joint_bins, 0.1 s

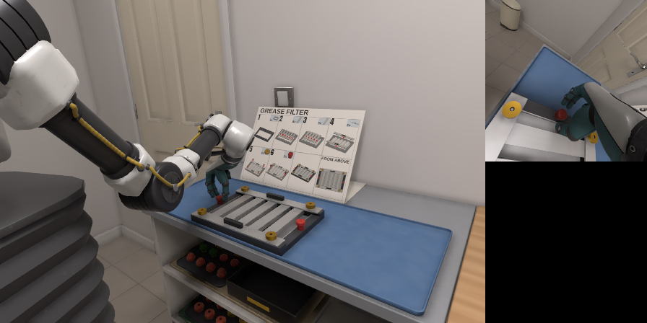R joints 33 3 73 35 -87 -59, 561 -164 899, 0 0 -100, 48 88 0, 37, tips 15 20 124, 24 72 125, 7 72 125, -10 43 59, -22 40 54. Torso joints 441. Base. Camera -228 -583 1284, 88 37 -30, 36 -93 -7

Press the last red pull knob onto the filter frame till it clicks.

128 128 128 128 128 128 98 128 128 128 128 128 128 128 128 128 128 128 129 128 129 130 128 128 128 128
